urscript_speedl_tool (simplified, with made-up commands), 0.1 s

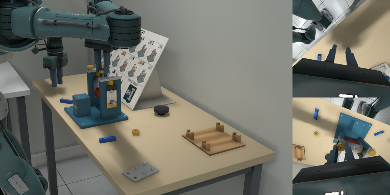R -143 384 1286, 0 100 0, -85 0 52, 22. L -365 527 1561, 0 100 0, 38 1 93, 30. Base. Camera 576, 0 35 94, 100 -1 0

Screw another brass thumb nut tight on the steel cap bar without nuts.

right: speedl(in_tool([0.002, -0.001, 0.021, 0.00, 0.00, 0.00]), a=5)
right: rq_move(227)
left: speedl(in_tool([0.000, 0.000, 0.000, 0.00, 0.00, 0.00]), a=5)
left: rq_move(186)
set_base([0.000, 0.000, 0.00])
